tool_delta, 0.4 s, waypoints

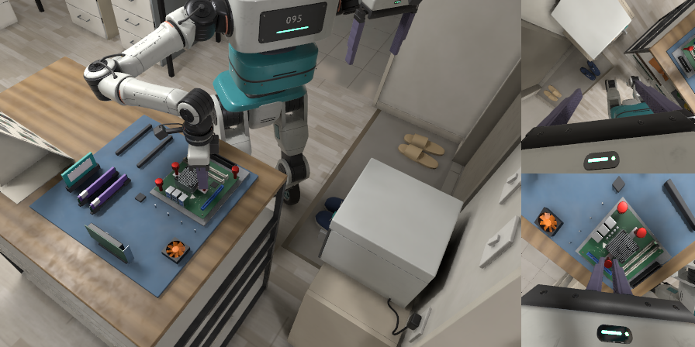R -104 819 621, 0 100 0, -6 0 100, 18. L 327 576 872, 0 100 0, -92 0 -38, 128. Base. Camera 903, 5 78 62, 100 -6 0

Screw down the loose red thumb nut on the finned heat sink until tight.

R500500499500500501510 L500500500 B500500500
